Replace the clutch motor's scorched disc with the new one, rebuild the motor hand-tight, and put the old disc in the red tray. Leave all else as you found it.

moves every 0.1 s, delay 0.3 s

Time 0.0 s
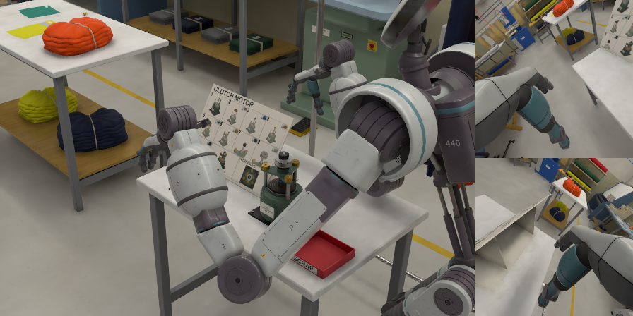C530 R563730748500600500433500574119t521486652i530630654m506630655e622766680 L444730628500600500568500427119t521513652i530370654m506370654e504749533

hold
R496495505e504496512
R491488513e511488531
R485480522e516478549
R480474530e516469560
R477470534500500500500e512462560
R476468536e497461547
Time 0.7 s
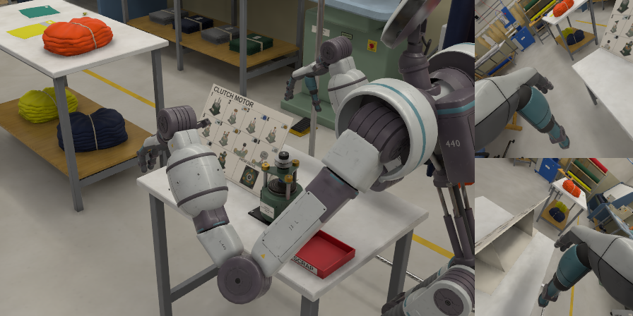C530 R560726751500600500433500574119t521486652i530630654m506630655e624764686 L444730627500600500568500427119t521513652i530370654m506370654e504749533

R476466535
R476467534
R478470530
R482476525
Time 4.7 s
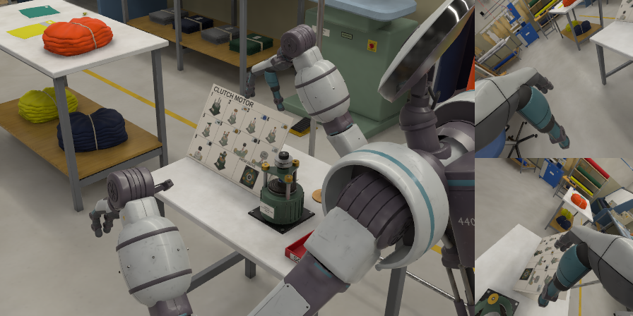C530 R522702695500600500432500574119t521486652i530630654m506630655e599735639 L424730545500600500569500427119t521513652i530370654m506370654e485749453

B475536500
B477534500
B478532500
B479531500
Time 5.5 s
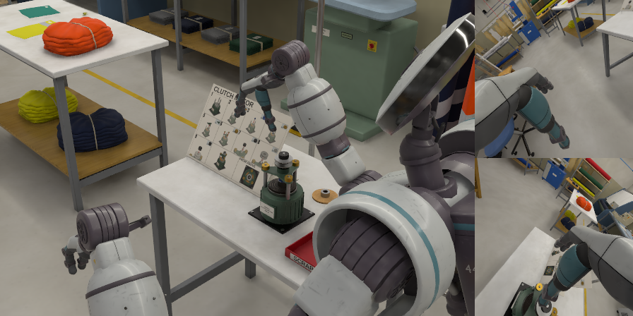C530 R514702661500600500432500574119t521486652i530630654m506630655e590735604 L416730510500600500569500427119t521513652i530370654m506370654e477749417

B488519500
B489516500
B491513500
B493510500
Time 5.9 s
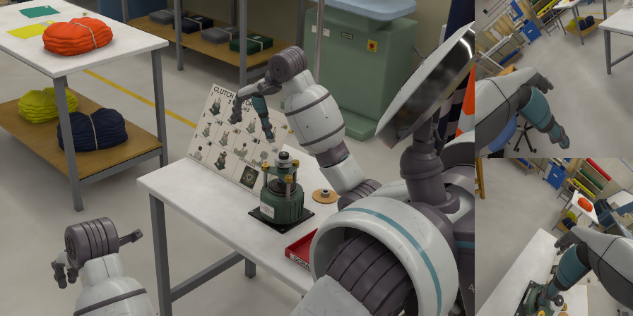C530 R511701649500600500432500574119t521486652i530630654m506630655e587735592 L413730498500600500569500427119t521513652i530370654m506370654e474749405

B495507500
hold
hold
hold
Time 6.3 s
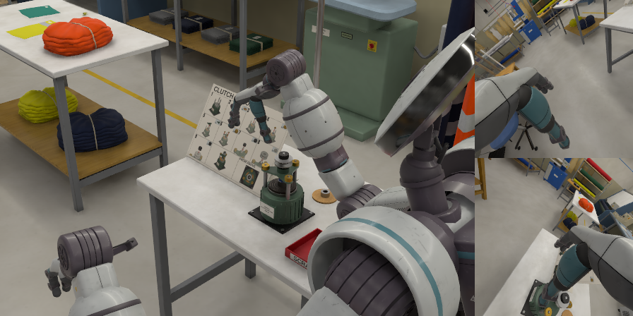C530 R509701643500600500432500574119t521486652i530630654m506630655e586735585 L412730492500600500569500427119t521513652i530370654m506370654e472749399

hold
hold
hold
hold
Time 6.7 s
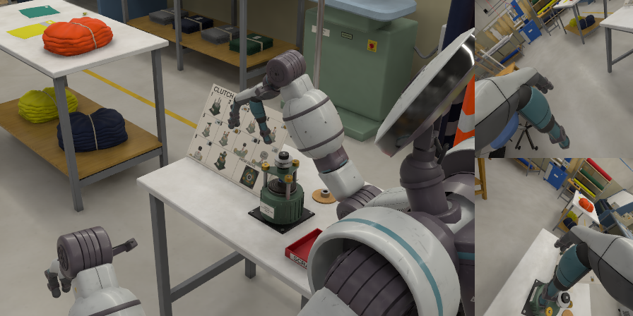C530 R509702643500600500432500574119t521486652i530630654m506630655e585735584 L412730492500600500569500427119t521513652i530370654m506370654e472749398

Ri501500500
Ri502500500m502500500
Ri503500500m503500500
hold
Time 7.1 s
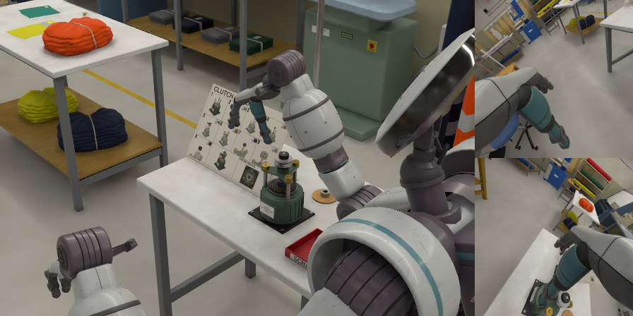C530 R509702642500600500432500574119t521486652i530630654m506630655e585735584 L412730491500600500569500427119t521513652i530370654m506370654e472749398

hold
hold
hold
Ri501500500
R503501502500503500500t500503501i501494501m500497500
